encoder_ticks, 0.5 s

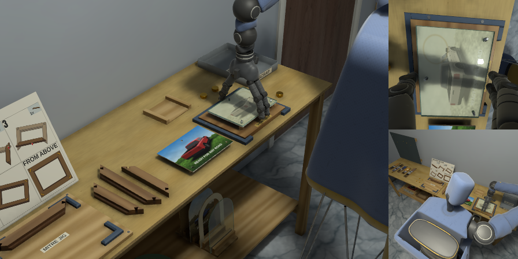R joints 106 38 -120 122 -67 1 -11, 621 -184 51, -2 0 -100, -100 -2 2, 152, tips 0 -91 177, 15 90 178, -15 90 178. Torso joints 650. Base. Camera -494 1402 1253, 53 -63 -56, -76 -65 0
3251,2484,681,3434,1288,2061,1923,152,0,-91,177,15,90,178,-15,90,178,650,0,0,2048

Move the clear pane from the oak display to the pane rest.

3251,2484,681,3434,1288,2061,1924,144,0,-86,177,15,81,178,-15,80,178,650,0,0,2048
